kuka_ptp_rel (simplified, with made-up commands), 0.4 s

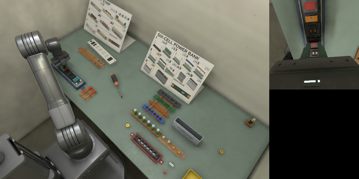R joints -70 52 74 0 54 -20, 322 514 875, 0 0 -100, 100 0 0, 23. Torso joints 471. Base. Camera 31 -435 1944, 39 38 -84, 70 -72 1

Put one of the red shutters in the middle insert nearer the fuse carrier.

PTP_REL {A1 -0.05, A2 0.50, A3 0.05, A4 0.00, A5 -0.54, A6 0.05}
GRIP(13.0)
